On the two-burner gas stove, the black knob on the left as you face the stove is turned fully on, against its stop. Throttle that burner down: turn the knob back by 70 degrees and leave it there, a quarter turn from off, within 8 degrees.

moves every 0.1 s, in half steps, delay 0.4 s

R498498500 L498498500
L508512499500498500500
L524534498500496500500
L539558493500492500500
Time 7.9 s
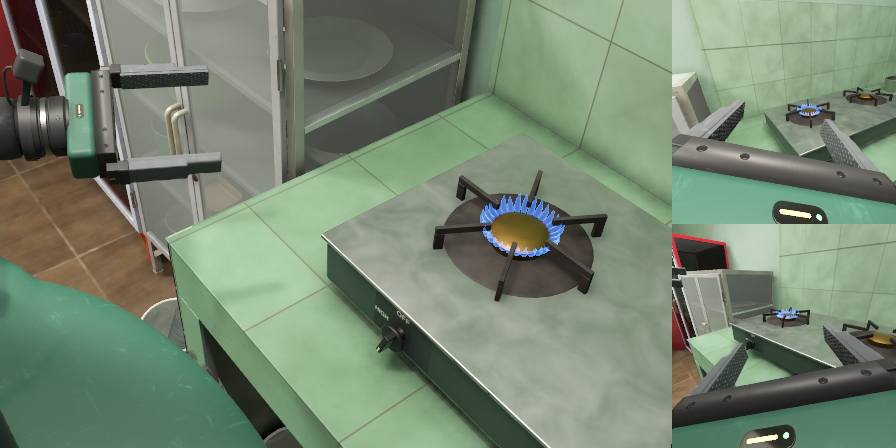C543 R538644326519507598596478482110e532566231 L469623428597507524520531407110e401540408

L550576485500490502500
L556584472500490502500
L556582460500488502500
L552578451500488502500
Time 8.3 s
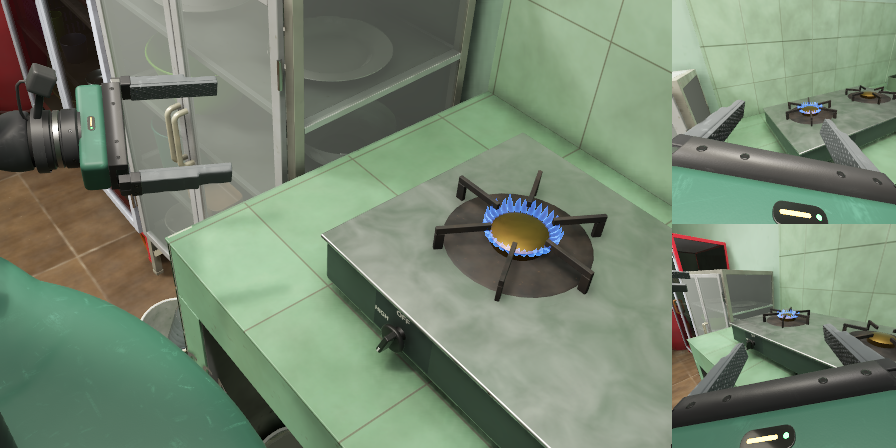C543 R538644326519507598596478483110e532566231 L473630428596507526523531408110e402548415

L551574441501488504500
L550568437501488504500
L549564433498488502500
L553560430498488502500
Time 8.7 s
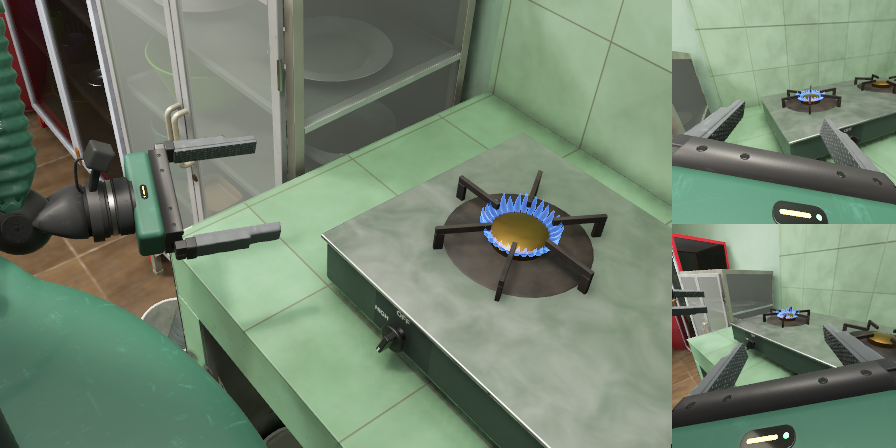C543 R538644327519507598596478483110e532566231 L486648420594507534530532410110e407574430

L555558430500486502500e547648480
L560554433500486502500e530646464
L565552440500488502500e514638451
R498496498 L564544457500490502500e518608450
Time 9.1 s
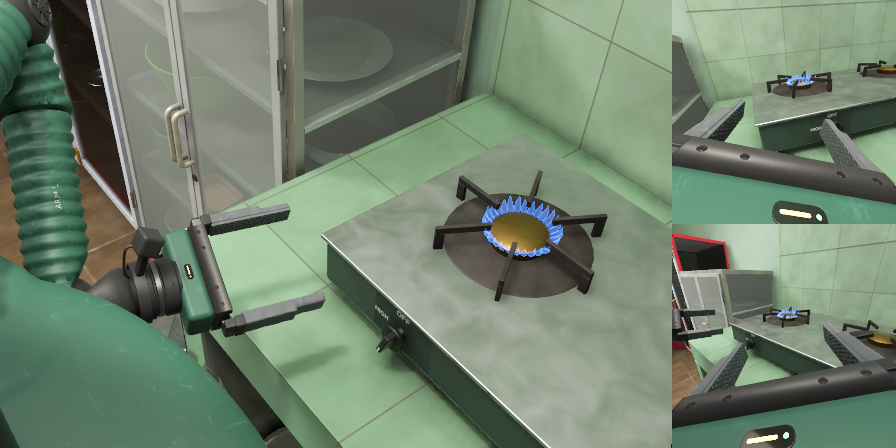C543 R538644326519507598596478483110e532566231 L497662407590509543538532413110e418604433

L558534472498490502500
L546524486498494500500
L534514494500496500500
L518504499
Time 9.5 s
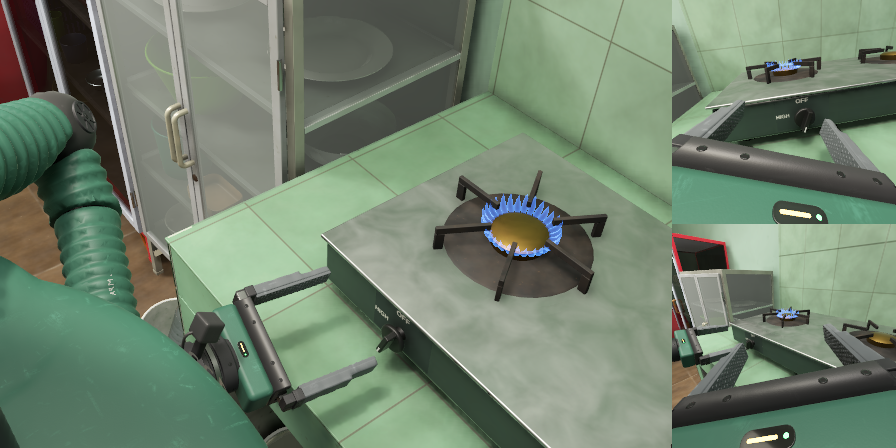C543 R538644326519507598596478483110e532566231 L511674395585510552546534418110e424633423

L504498501
hold
hold
hold
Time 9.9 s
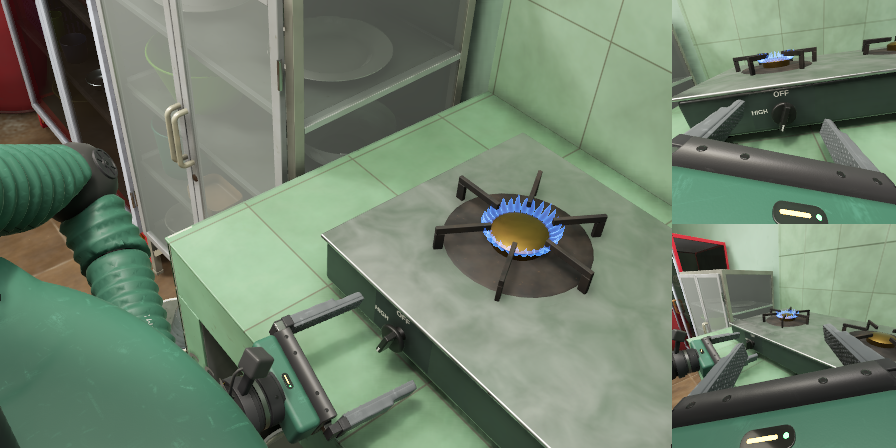C543 R538644326519507598596478483110e532566231 L519678393582510556550534420110e429640418

hold
hold
L496494501
hold
hold
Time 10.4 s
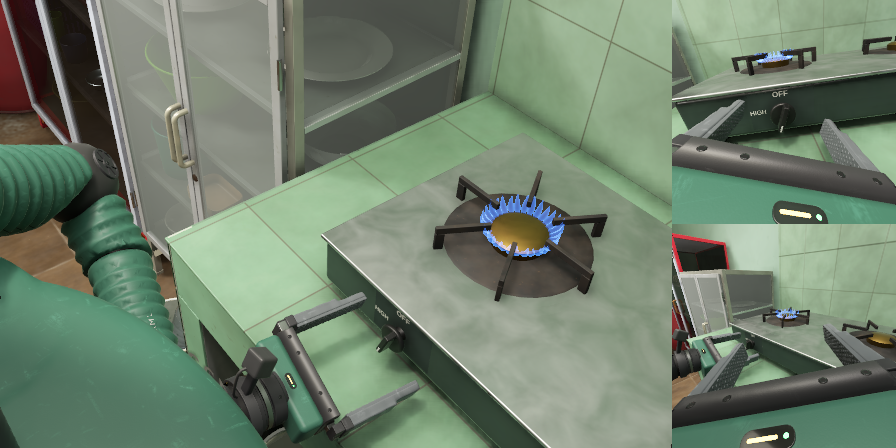C543 R538644326519507598596478483110e532566231 L519678393583510555549534420110e429640418

L498496500500500500460
L498498500500502500460
L496498501500502498460
L496498501500502498460
L498498500500500500460
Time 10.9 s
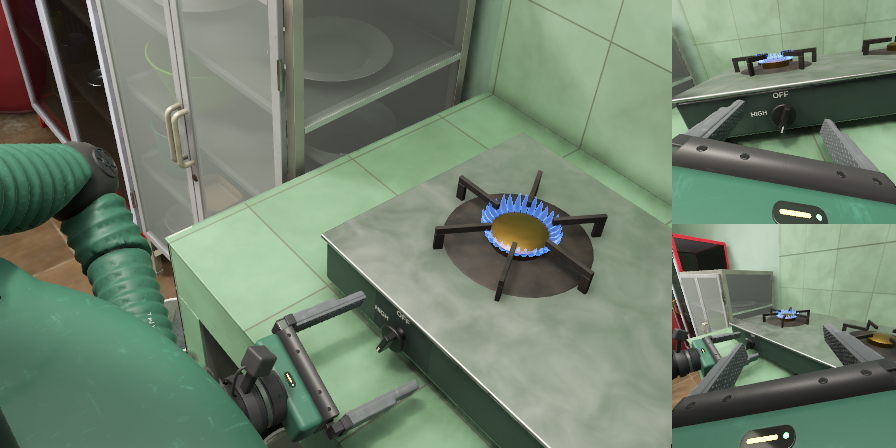C543 R538644326519507598596478483110e532566231 L519678393583511555549534420110e428640419

L498498500500500500460
L498498500500500500460
L496496501500500500466
hold
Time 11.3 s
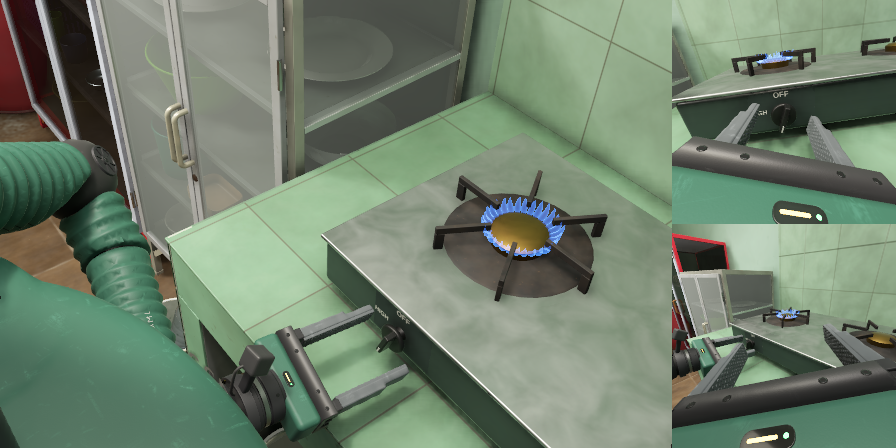C543 R538644326519507598596478483110e532566231 L519678393584510554548534419056e428639419

L496496501511502506500
L496496501525504516500
L496496501541506526500e502496502
L496496501552508532500e500496502
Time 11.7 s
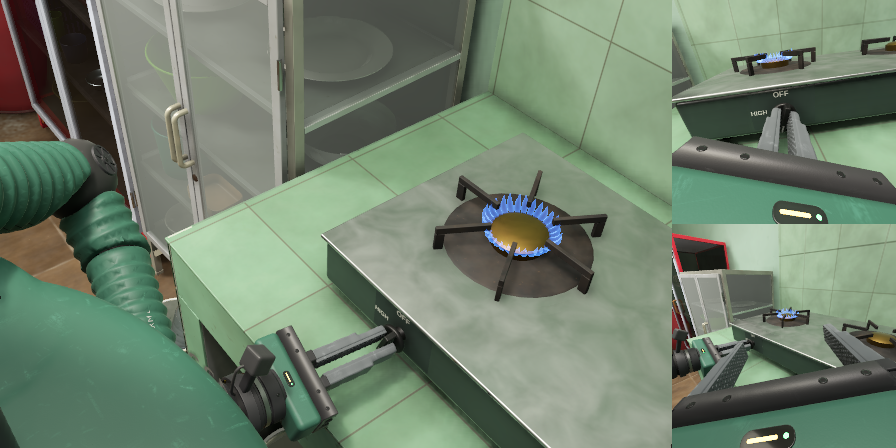C543 R538644326519507598596478483110e532566231 L519678393583511554548534419009e428639419

L496496501559510535500e498496502
L496496501563512534500e505490505
L496496501561512536500e501492504
L496496501561510536500
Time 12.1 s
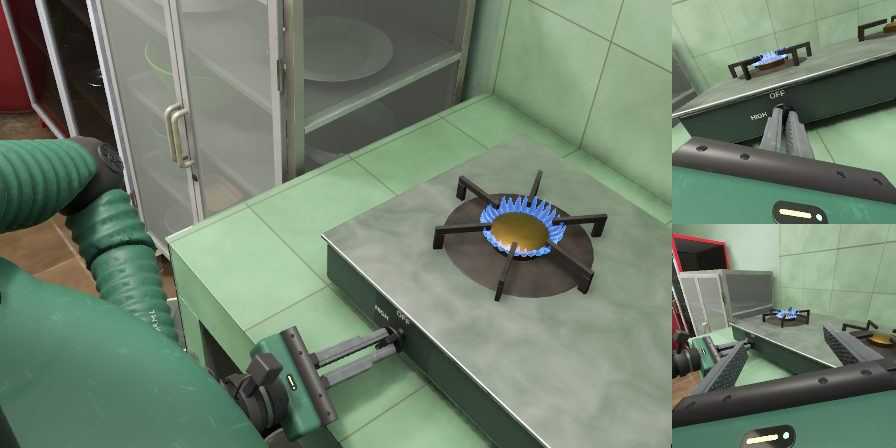C543 R538644326519507598596478483110e532566231 L519678393583512555540556428009e430639419

L496496501559510537500e526478508
L496496501555510535500
L496496503541508528500
L496494503530508519500
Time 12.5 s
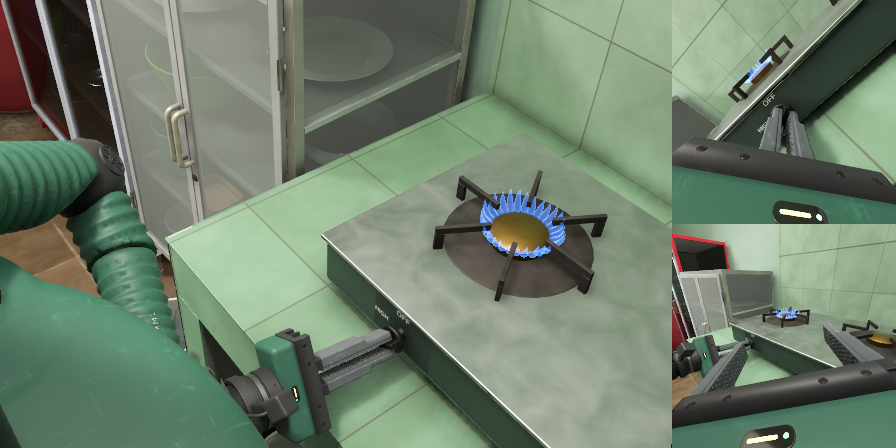C543 R538644326519507598596478483110e532566231 L519678393583510555514591462009e431638419

hold
L496494503505502503500
hold
hold
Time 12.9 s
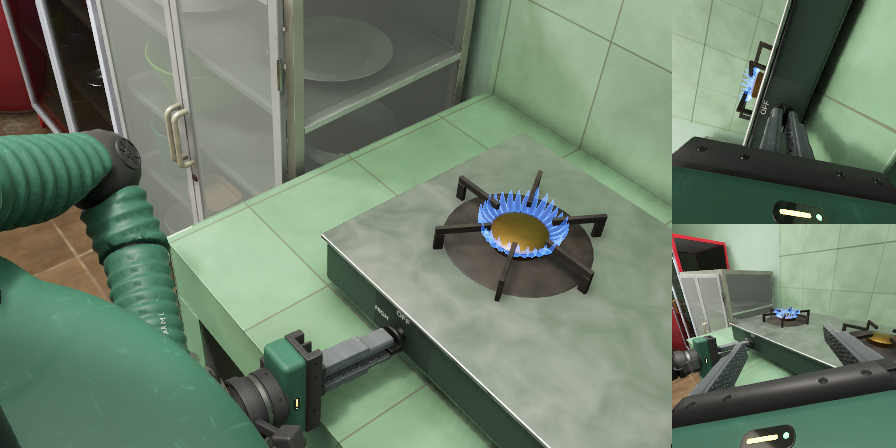C543 R538644326519507598596478483110e532566231 L519678393583510555495599490009e437634420

L496494503500500500540
L492494499500502500540
L478494492500506502536
L465488486500512502500
L448476491500518500500
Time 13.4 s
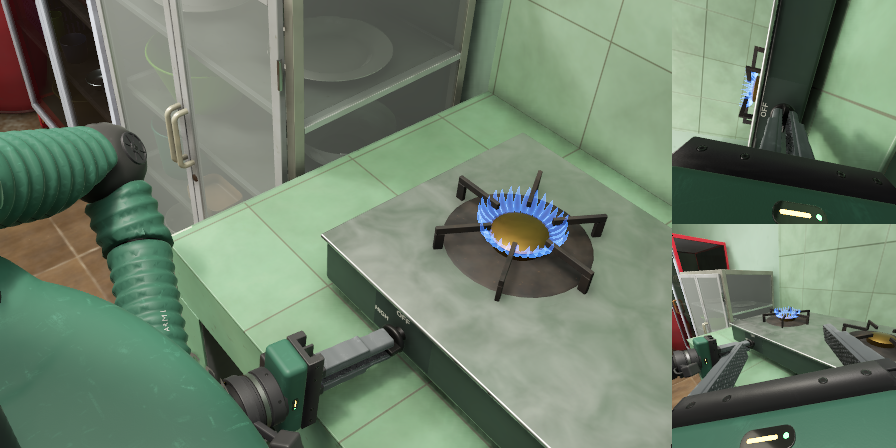C543 R538644326519507598596478483110e532566231 L519678393583510554492599494009e437634420

L433462499500522498500
L428454506500524500500
L433452511500522500500
L449462511500518498500
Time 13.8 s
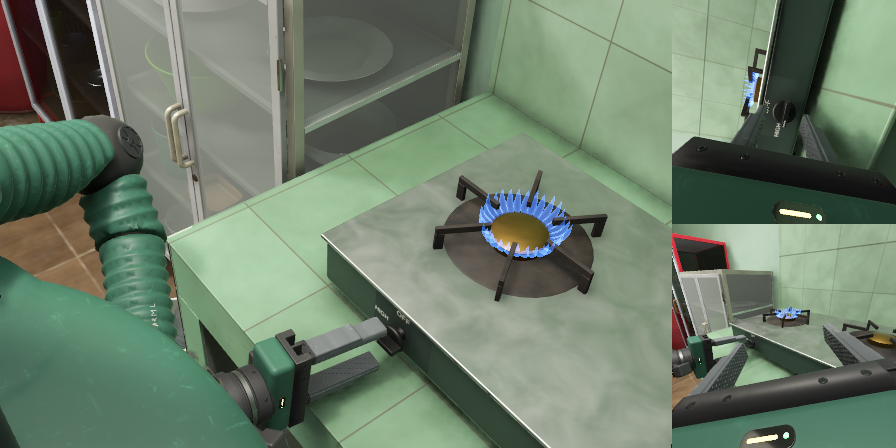C543 R538644326519507598596478483110e532566231 L514676391586511549491599495050e434629423

L465474508500512498500
L482486503
L492492501
hold
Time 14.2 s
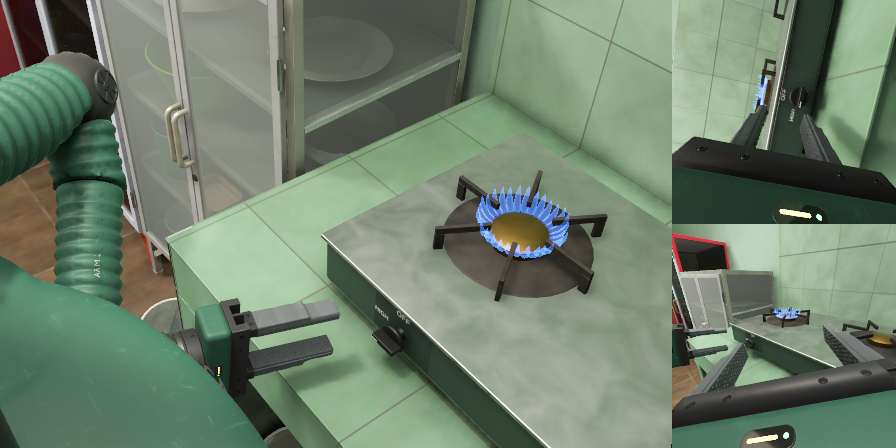C543 R538644326519507598596478483110e532566231 L500668392593511534490599496050e428611431

hold
hold
hold
hold
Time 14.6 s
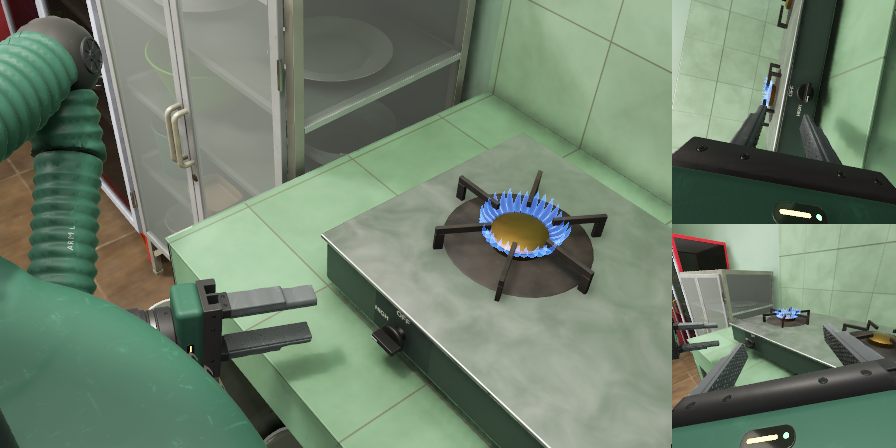C543 R538644326519507598596478483110e532566231 L496665393595511531490599496050e426608432

hold
hold
hold
hold
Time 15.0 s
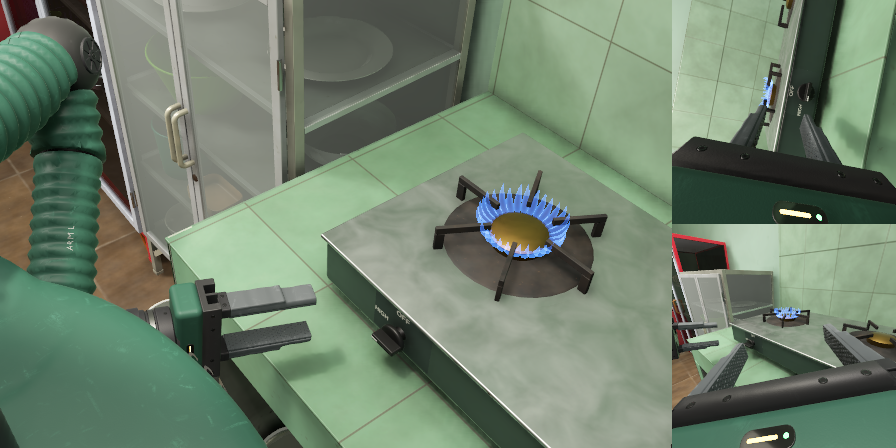C543 R538644326519507598596478483110e532566231 L497665393595510531490599496050e426608431

hold
hold
hold
hold
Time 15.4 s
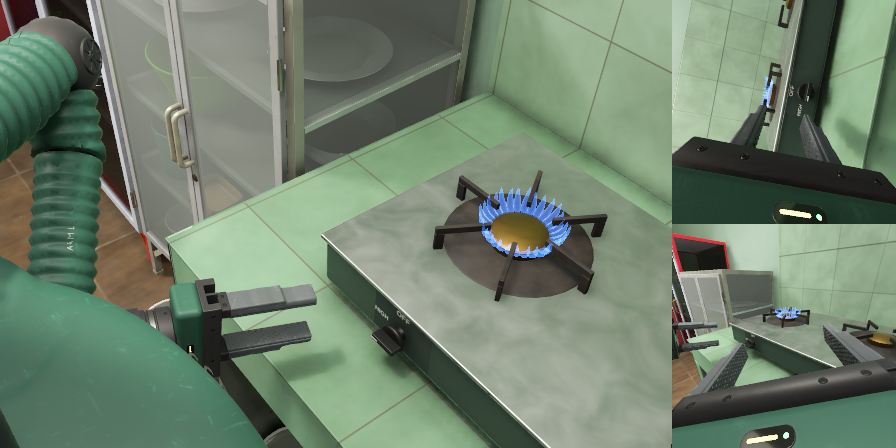C543 R538644326519507598596478483110e532566231 L497665393595510531490599496050e426608431

done
